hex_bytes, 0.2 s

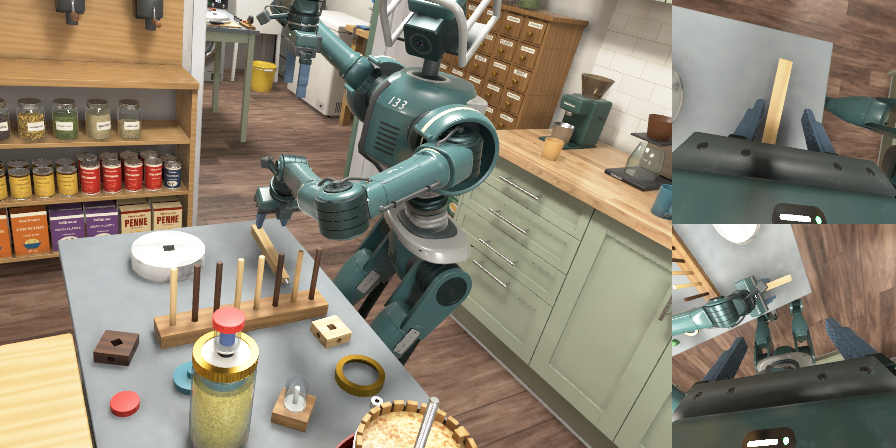R -46 307 1247, 0 100 0, -29 0 96, 110. L -58 637 1191, -17 88 44, 91 -3 41, 52. Base. Camera 1518, 7 46 89, 99 -16 0

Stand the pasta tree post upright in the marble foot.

80080080080080080000079F7FB8B081D7F484E866800800800
